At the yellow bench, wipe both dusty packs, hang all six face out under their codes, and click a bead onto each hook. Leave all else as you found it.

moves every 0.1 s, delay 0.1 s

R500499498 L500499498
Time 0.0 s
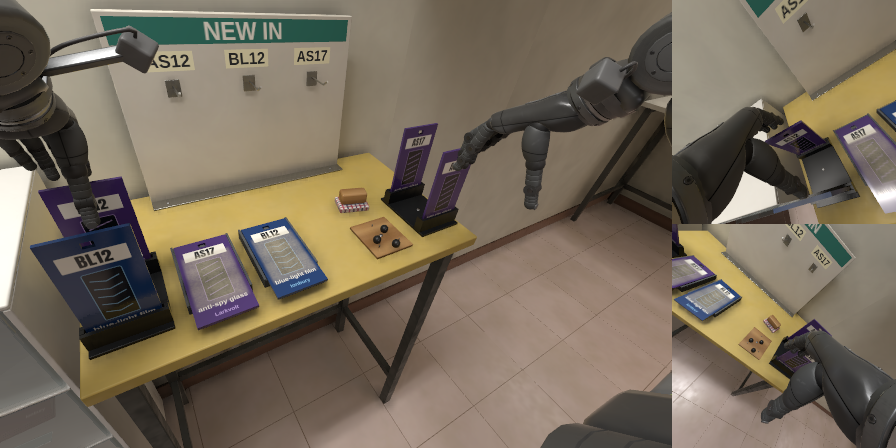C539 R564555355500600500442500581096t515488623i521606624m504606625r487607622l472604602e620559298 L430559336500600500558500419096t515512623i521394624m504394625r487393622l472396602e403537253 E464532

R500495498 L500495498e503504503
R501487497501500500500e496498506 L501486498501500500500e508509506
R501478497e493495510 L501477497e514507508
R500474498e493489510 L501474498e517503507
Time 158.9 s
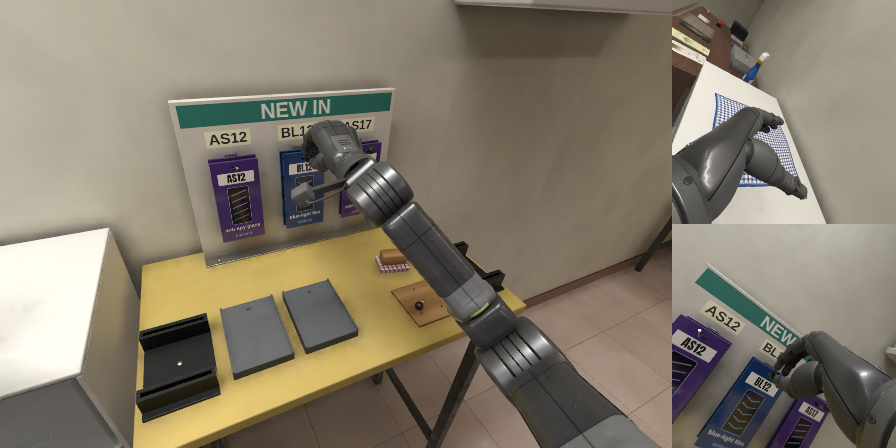C534 R492558401466557575477418552003t515537625i524555626m506555625r490540566l478539559e569597319 L372567323461518590592499540096t515512623i521395624m504394626r487393622l472395602e384597229 E476529

Rt500505500m500497500
Rt500506498i499496499m500497499r500500499
Rt501513495i498493497m499493497r500500497l501501498
Rt500505498i500497499m499497499l501501497
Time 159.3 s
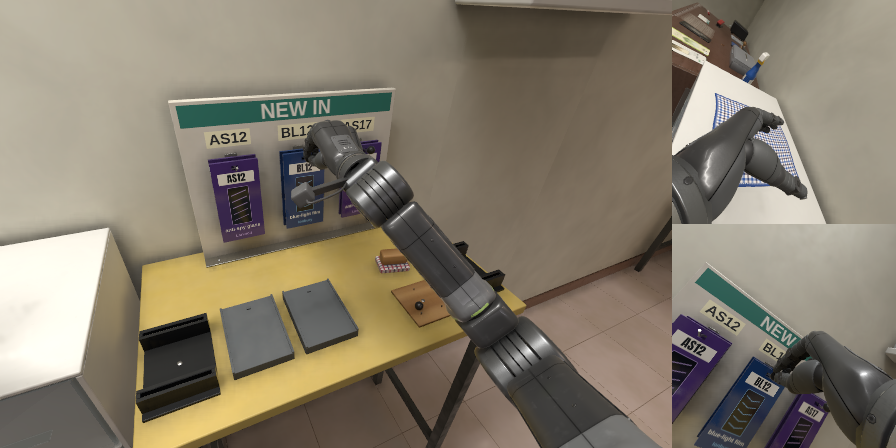C534 R492558401466557575477418552000t515542625i524551626m507551626r490540566l478539559e569597319 L372567323461518590592499540096t515512623i521395624m504394626r487393622l472395602e384597229 E476529

R500499500m500498499r500500497
R500500500r500500497l500500498
R499500501r500501498l500500498
R499501502t500504499r500501498
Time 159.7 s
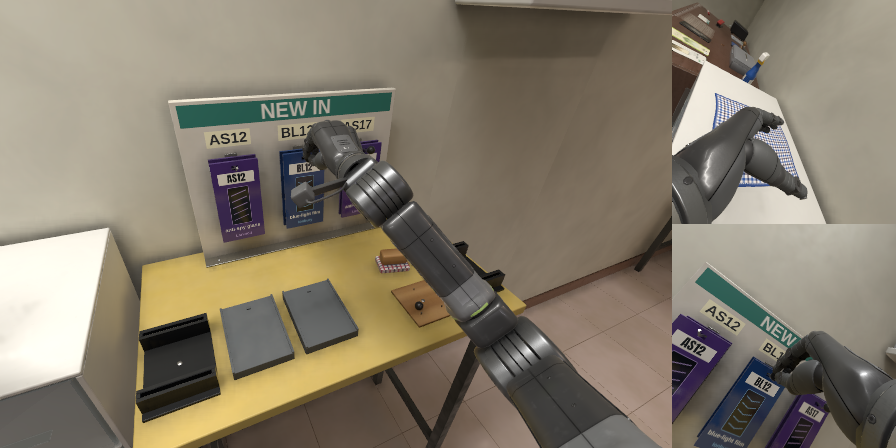C534 R492558401466557575477418552000t515542624i524551626m506551625r490540562l479540556e569597319 L372567323461518590592499540096t515512623i521395624m504394626r487393622l472395602e384597229 E476529

R499502503r500501499
R499504503
R498506505
R497508506t501512496i498494498m499496498
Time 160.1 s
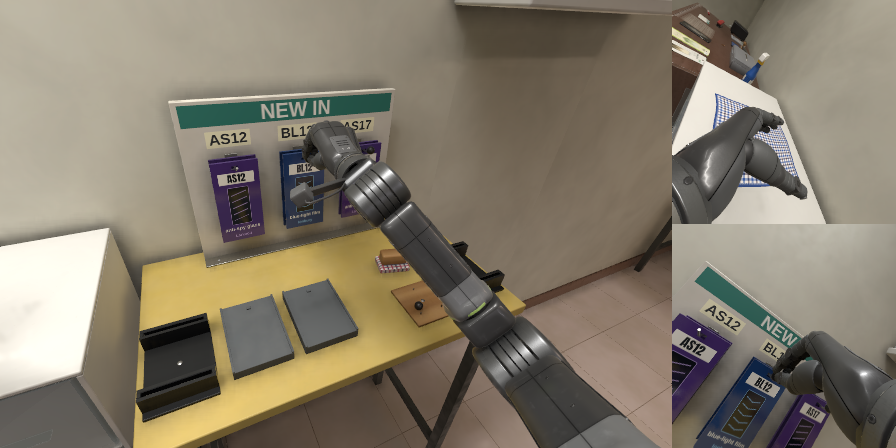C533 R492558402466557575477418552000t515542624i524550625m506550624r490541561l479540555e569597320 L372567323461518590592499540096t515512623i521395624m504394626r487393622l472395602e384597230 E476529

R497511507t502519492i497491496m499492497r500500499l500501499
R497513509499500499500t502522490i497490495m499492496r500501498l500501498
R496514510t502516493i498493497m500495498r500501497
R496513511t501509497i498496498m500499500
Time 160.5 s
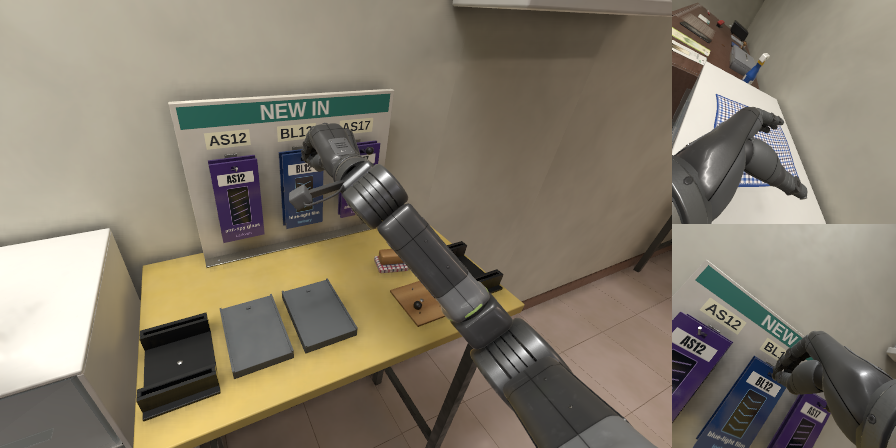C533 R491559403466556575477417551000t516544624i524549625m506547623r490541560l478541554e568598320 L372567324461517590592499540096t515512623i521395624m504394626r487393622l472395602e384597231 E476529

Rt500505498i498497499m500500501r500500501l500500501
hold
Rr500499503l501499502
hold
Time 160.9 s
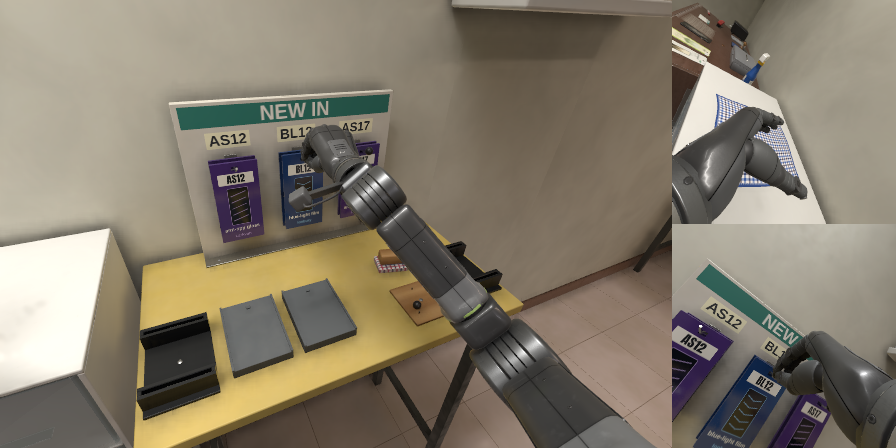C533 R491559404466556576477417551000t516543623i524551625m506546622r490542559l478541554e567598321 L372567324461517590592499540096t515512623i521395624m504394626r487393622l472395602e384597231 E476529

R498506505t500504499i499498499m500503502
R502497496t499494500i501507500m501512503r500500502l500500502
R508490486498499499500t499484501i502516501m501521503r500498503l500500503
R515486476498498498500t499481501i500516500m500522502r500498503
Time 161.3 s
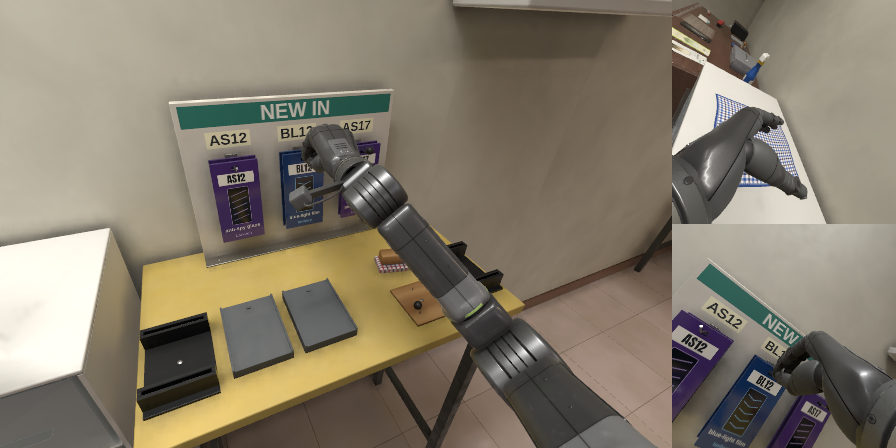C533 R491559403466557575477418552000t516543624i524551626m506547623r490541561l479540555e568597320 L372567324461518590592499540096t515512623i521395624m504394626r487393622l472395602e384597231 E476529

R523495472496496495500i499513500r500499503
R528512474492492492500l500500502e546485491
R531524480489490490500
R531530484488489489500
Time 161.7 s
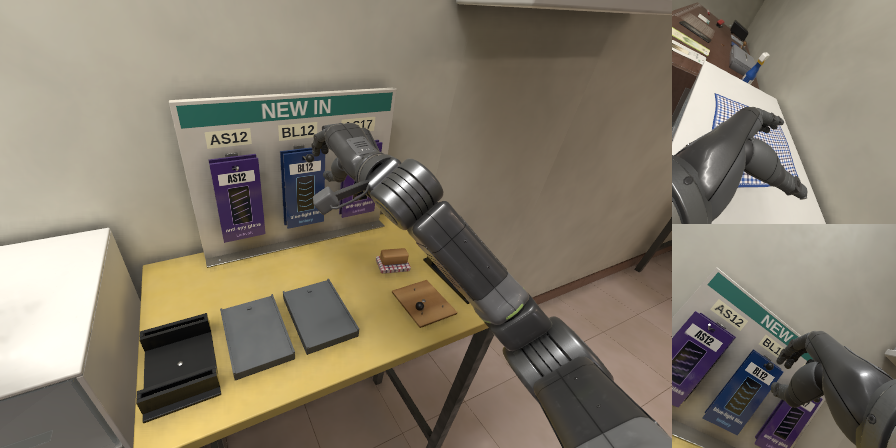C534 R500559392466564569468423556031t515524625i524569626m506570625r491539565l479540558e581594317 L372567323461518590592499540096t515512623i521395624m504394626r487393622l472395602e384597229 E476529

R530531484487489489500r500501501l500499500
R529530483488489489500
R529529483488489488500
R530530483488489488500
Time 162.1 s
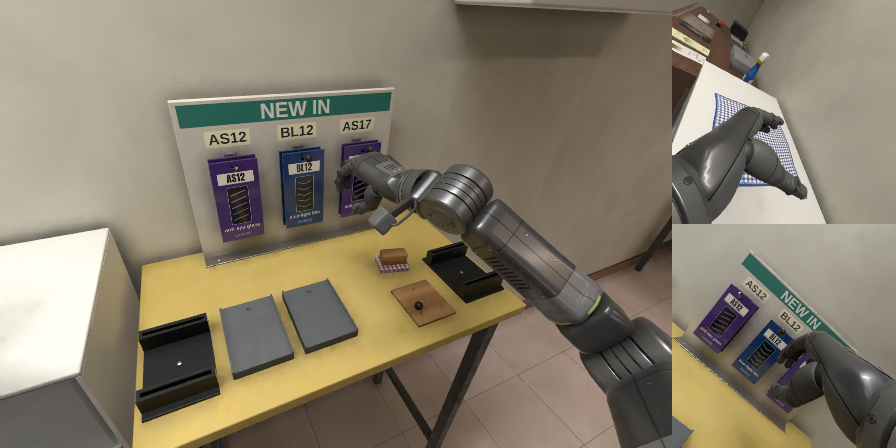C534 R512573385469580552448440561032t515523625i523570626m506571625r491540566l478539559e600585310 L372567323461518590592499540096t515512623i521395624m504394626r487393622l472395602e384597229 E476529

R530530483488489489500
R529531483488489489500
R528530483487489489500
R528530483487489488500
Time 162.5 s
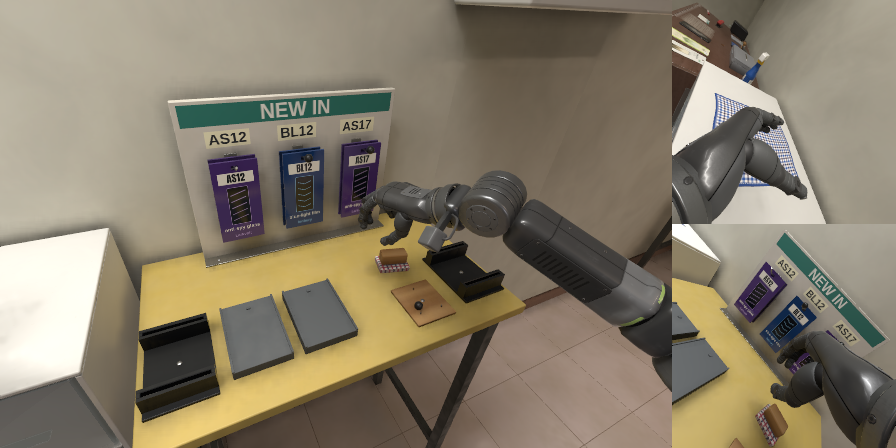C534 R523584378475590535432458560032t515523625i523570626m506571625r491540566l478539559e612576303 L372567323461518590592499540096t515512623i521395624m504394626r487393622l472395602e384597229 E476529

R528530483488489488500
R528531482488489488500
R528531482488489489500
R528531483488489489500
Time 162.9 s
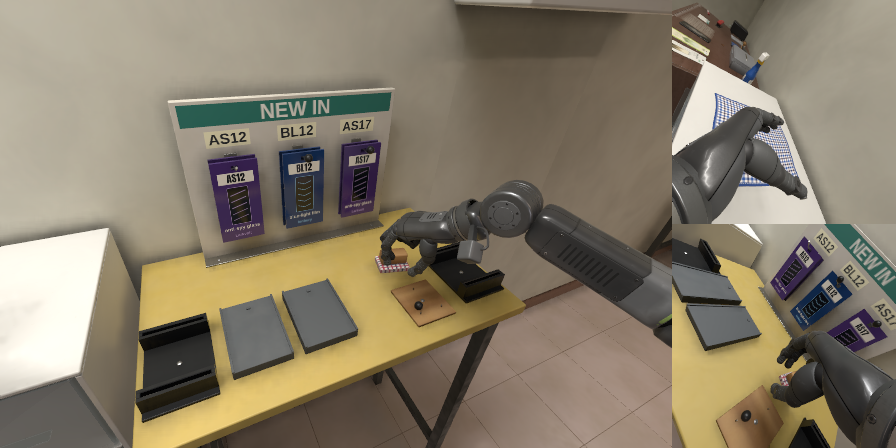C534 R537600370489598513417483552032t515523625i523570626m506571625r491540566l478539559e617571298 L372567323461518590592499540096t515512623i521395624m504394626r487393622l472395602e384597229 E476529

R521524487491492491500
R511512493495496495500
hold
hold
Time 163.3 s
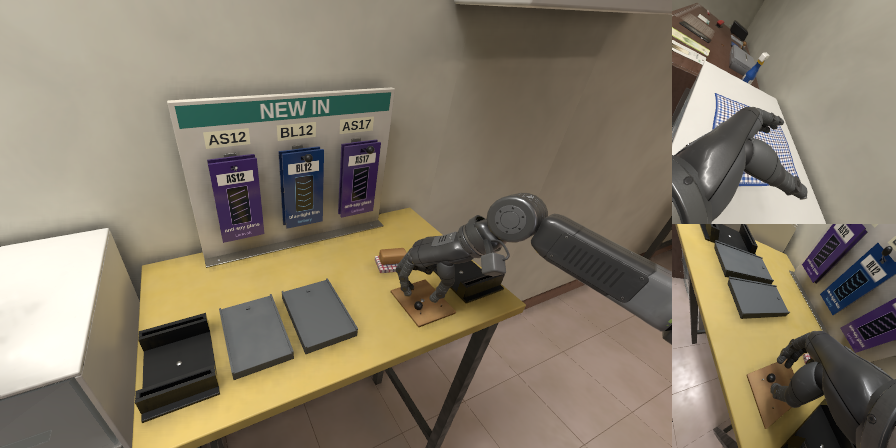C534 R546610364500600500410500544032t515523625i523570626m506571625r491540566l478539559e618570297 L372567323461518590592499540096t515512623i521395624m504394626r487393622l472395602e384597229 E476529

hold
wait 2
R498499499
hold
hold
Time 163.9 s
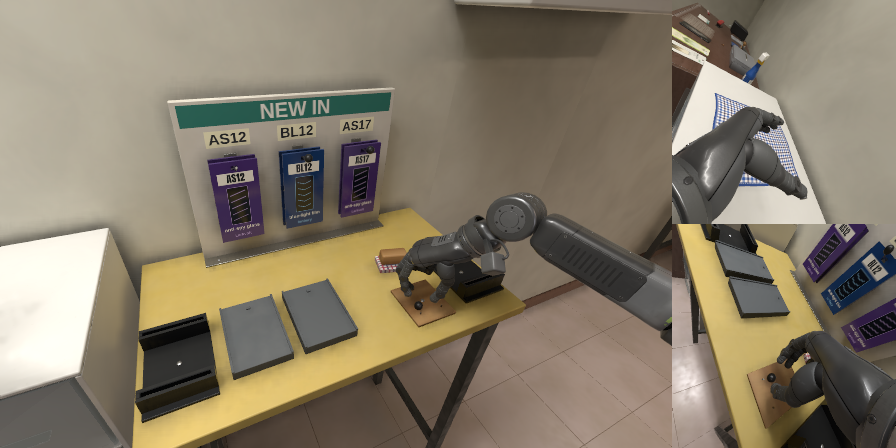C534 R546610365500600500410500544032t515523625i523570626m506571625r491540566l478539559e618570297 L372567323461518590592499540096t515512623i521395624m504394626r487393622l472395602e384597229 E476529

hold
R500505498
R500512498
R500514498
R500512499
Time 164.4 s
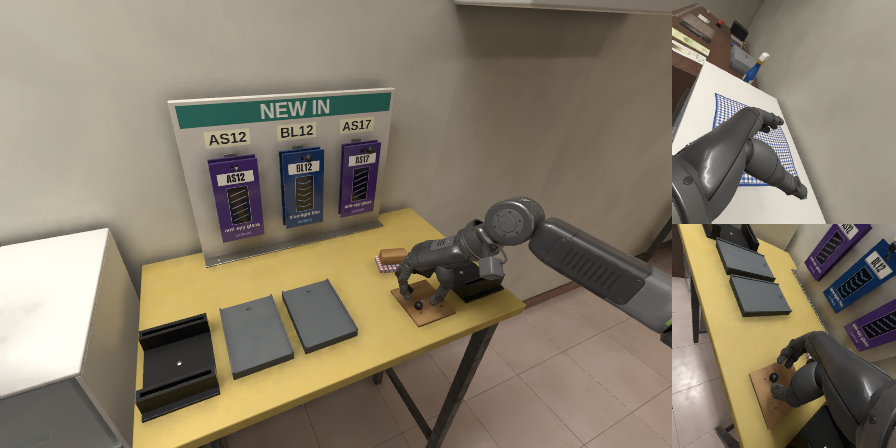C534 R546612364500600500410500544032t515523625i523570626m506571625r491540566l478539559e618571297 L372567323461518590592499540096t515512623i521395624m504394626r487393622l472395602e384597229 E476529

R500509499
R500506499
R499503499
hold
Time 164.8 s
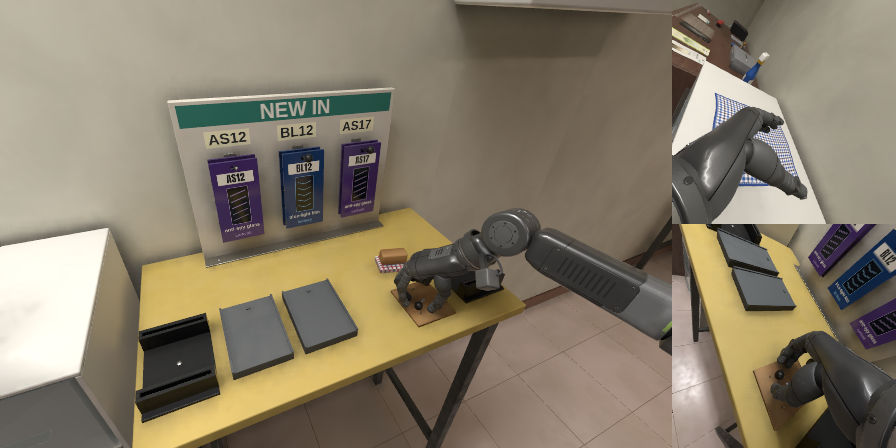C534 R546617364500600500410500544032t515523625i523570626m506571625r491540566l478539559e618572297 L372567323461518590592499540096t515512623i521395624m504394626r487393622l472395602e384597229 E476529

hold
R500499499
Rt500504500i500496500m500498500
Rt500506500i500494500m500495500
Ri500494500
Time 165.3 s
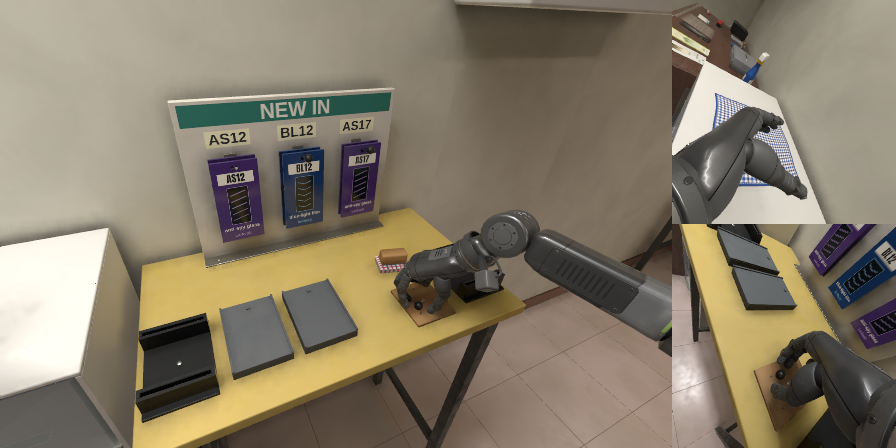C534 R546617364500600500410500544030t515524625i524568626m506570625r491540566l478539559e618572297 L372567323461518590592499540096t515512623i521395624m504394626r487393622l472395602e384597229 E476529

Rt500506500i500494500m500495500
Rt500505500i500494500m500495500
Rt500505500i500494500m500495500
Rt500506500i500494500m500495500
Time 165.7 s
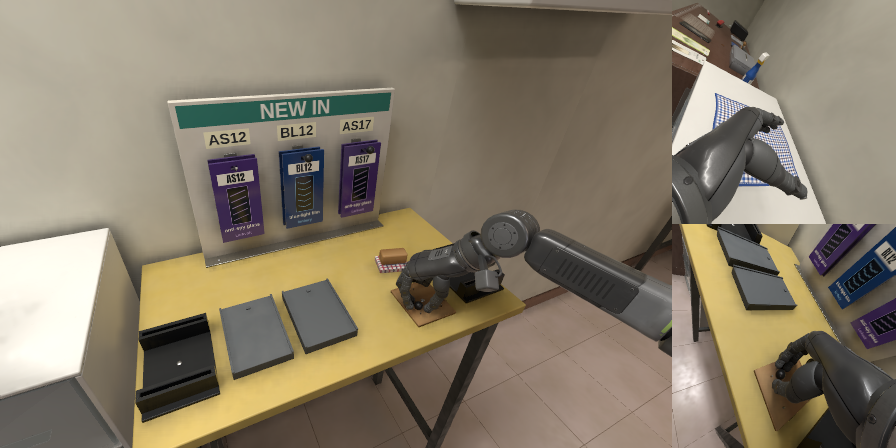C534 R546617364500600500410500544017t515530625i524560626m506563625r491540566l478539559e618572297 L372567323461518590592499540096t515512623i521395624m504394626r487393622l472395602e384597229 E476529

Rt500506500i500494500m501495500
Rt500507499i500493499m501495500
Rt500505499i500497499m500499500
Rt501510497i499496498m499497498r500500498
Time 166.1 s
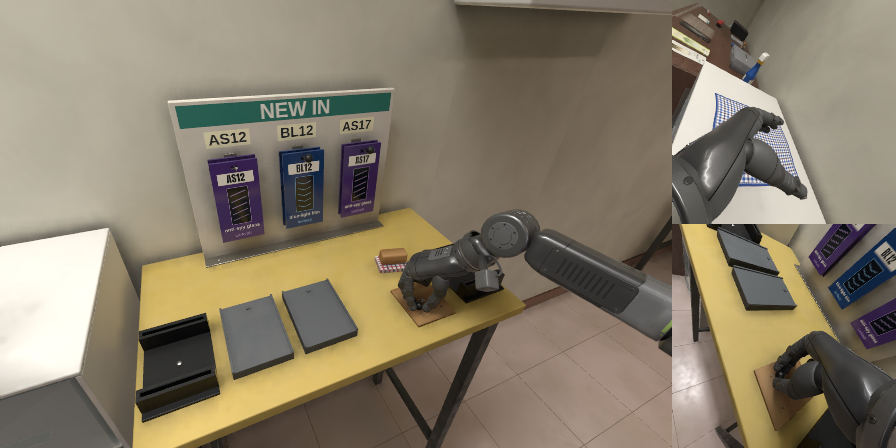C534 R546617364500600500410500544010t515532626i524555626m507559626r491540566l478539559e618572297 L372567323461518590592499540096t515512623i521395624m504394626r487393622l472395602e384597230 E476529

Rt502515495i498495498m499495497r500500497l501500497
Rt502516495i498494498m500494497
Rt502514495i498493497r499500497
Rm500493497r499500497l501501497
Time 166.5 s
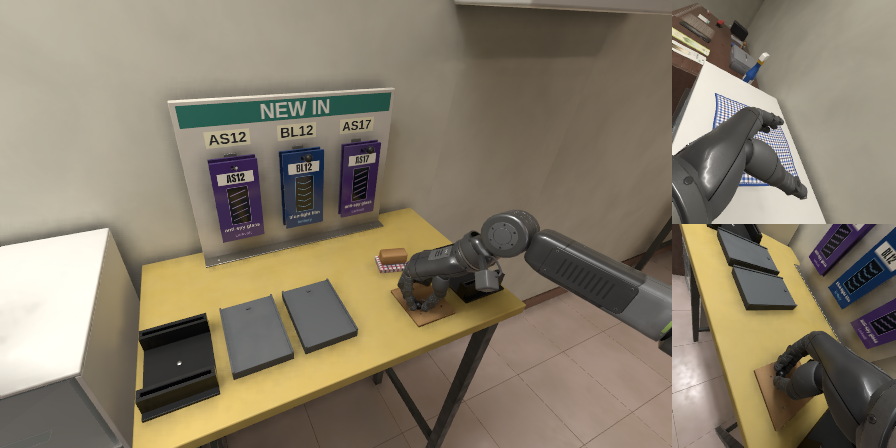C534 R546617364500600500410500544008t515535625i524556626m506560625r491540564l479539557e618572297 L372567323461518590592499540096t515512623i521395624m504394626r487393622l472395602e384597229 E476529

hold
Rr500500497
Rr500501497l500500498
hold
Rr500501497l500501498
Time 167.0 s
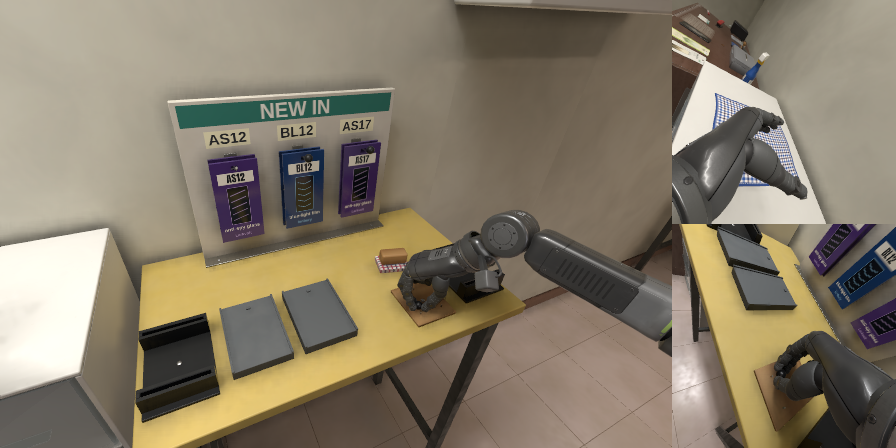C534 R546617364500600500410500544007t515535624i524555625m506560625r490540560l479540554e618572297 L372567323461518590592499540096t515512623i521395624m504394626r487393622l472395602e384597229 E476529

hold
hold
R499498499t502513496r500501499l500501499
R499495499
R499490499
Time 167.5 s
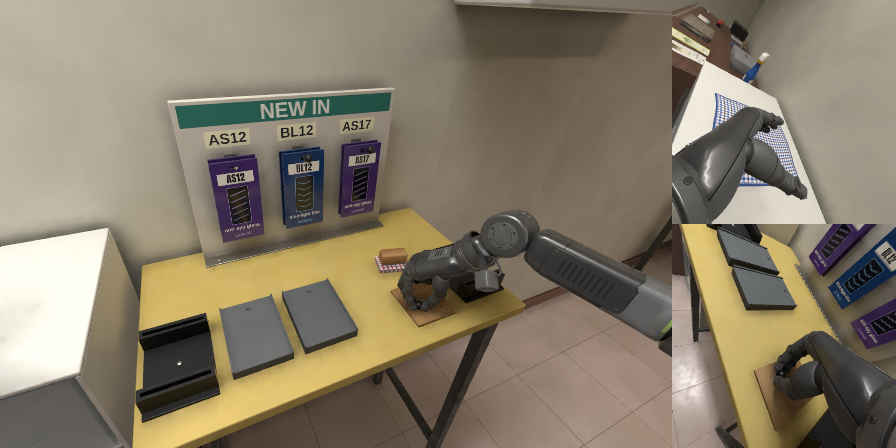C534 R546617364500600500410500544007t515535624i524555625m506560625r490542557l478541551e618572297 L372567323461518590592499540096t515512623i521395624m504394626r487393622l472395602e384597229 E476529

R499481499t501509497i499495498m499494497r500501499
R496473500501501500500
R482467502505504504500
R468466504508507508500i499496499m500495498
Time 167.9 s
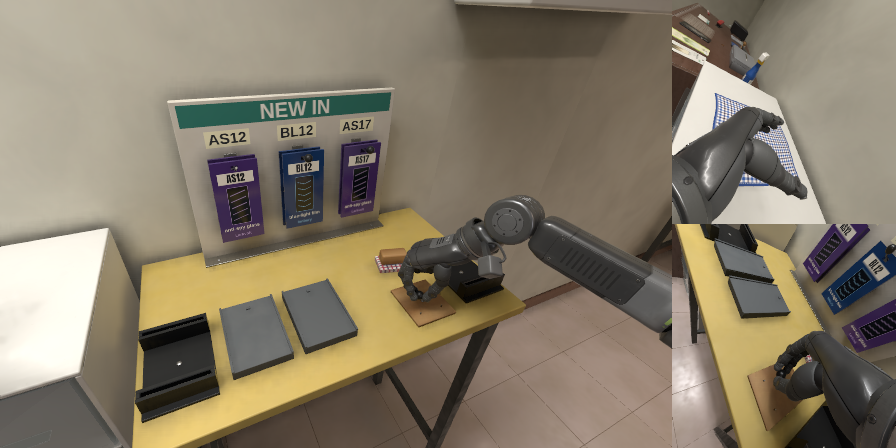C534 R545609365499600501411499545008t515534624i524555625m506559625r490543556l478542551e618571297 L372567323461518590592499540096t515512623i521395624m504394626r487393622l472395602e384597229 E476529

R459467505510509510500
R456468506511510511500
R454469505512510511500
R455469505512510511500t502511497i499494498
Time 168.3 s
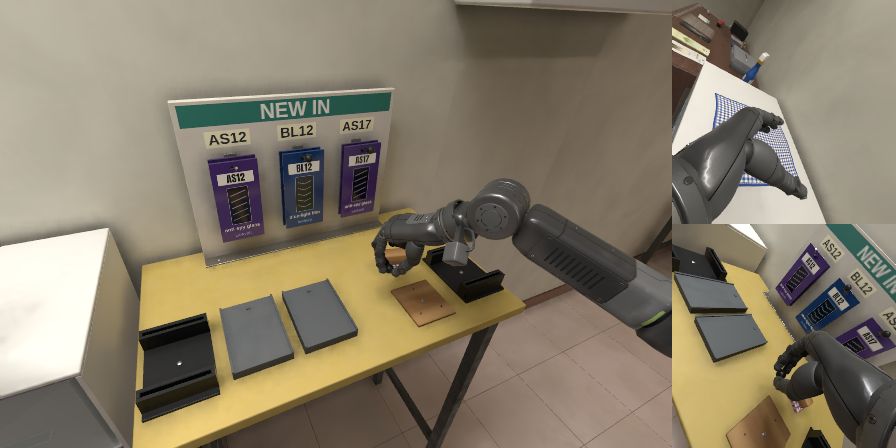C534 R527596368486598516419479554008t515534624i524556626m506559625r490543556l478542551e614574301 L372567323461518590592499540096t515512623i521395624m504394626r487393622l472395602e384597229 E476529

R455470505511510511500m500494497
R455470506511510511500
R454469506511510511500t502513496i498494498m500493497
R455469506512511511500
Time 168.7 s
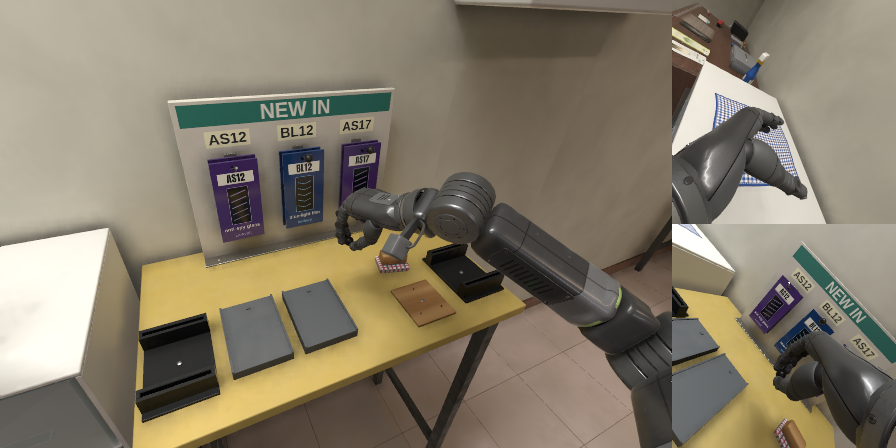C534 R508583371475590534432458560008t515534624i524555626m506559625r490543556l478542551e603581309 L372567323461518590592499540096t515512623i521395624m504394626r487393622l472395602e384597229 E476529

R456470506512511511500
R456470505512510511500t501513496
R456470505511510510500
R455470506512510511500
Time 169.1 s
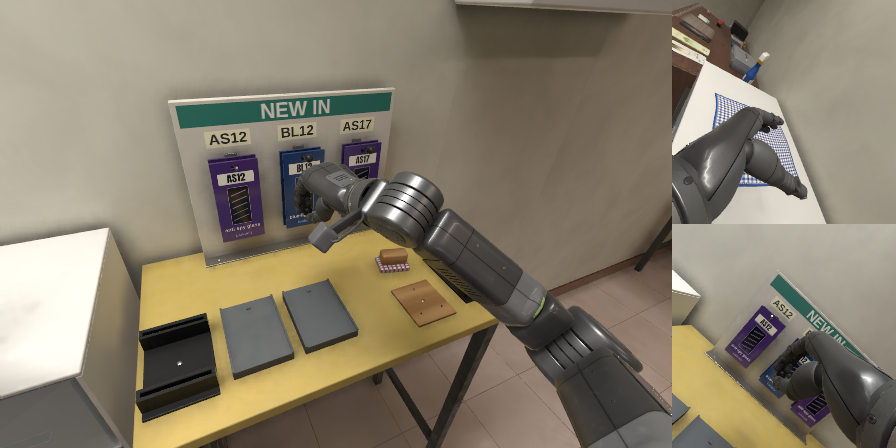C534 R489570375468579552449439561008t515535624i524555626m506559625r490543556l478542551e585589318 L372567323461518590592499540096t515512623i521395624m504394626r487393622l472395602e384597229 E476529

R455471506512510511500
R455472507511510510500e443505508
R458474508511510510500e447501505
R462480510510509509500
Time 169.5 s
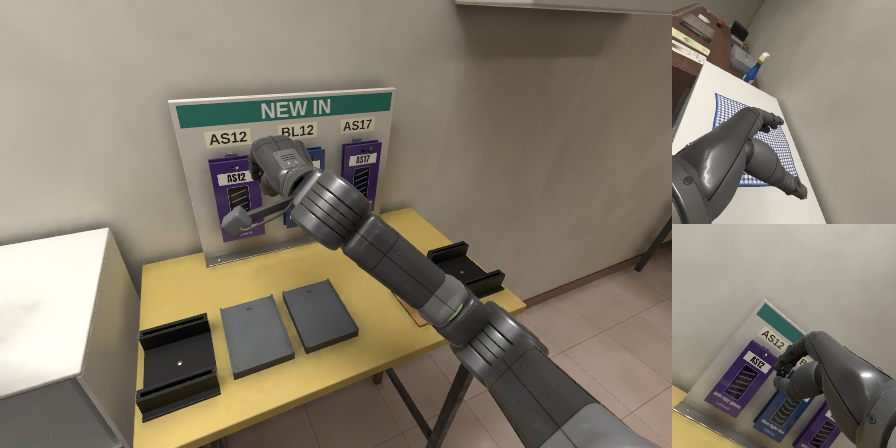C534 R470558378466565568468424556008t515535624i524555626m506559625r490543556l478542551e561593323 L372567323461518590592499540096t515512623i521395624m504394626r487393622l472395602e384597229 E476529

R474494514506505505500
R486505517503502502500
R496508513
hold
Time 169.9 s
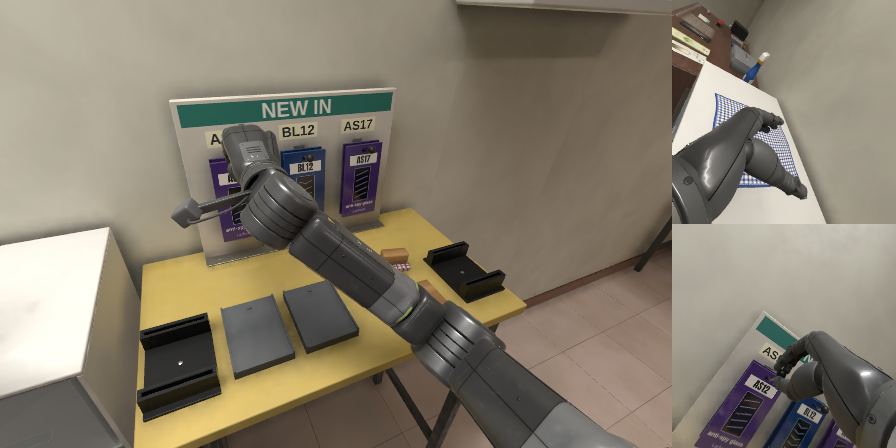C534 R460556385467557575476418552008t515535624i524555626m506559625r490543556l478542551e547593323 L372567323461518590592499540096t515512623i521395624m504394626r487393622l472395602e385597229 E476529

hold
hold
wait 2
R502499500
R503498500
